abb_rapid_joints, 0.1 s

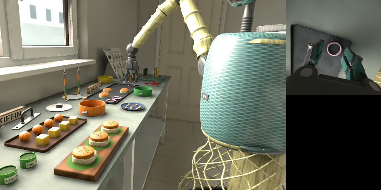R joints 170 32 -40 115 150 39 90, 460 -679 53, -1 -3 -100, -92 39 0, 62. Torso joints 476. Camera 640 855 331, -17 -95 -24, -99 16 5
MoveAbsJ [169.6,32.3,-39.7,114.9,149.7,38.6,90.1], vmax, fine, tool0;
g_MoveTo 61.9;
Set_torso [475.8];

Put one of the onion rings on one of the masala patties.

MoveAbsJ [169.4,31.9,-40.5,114.8,153.0,38.3,87.0], vmax, fine, tool0;
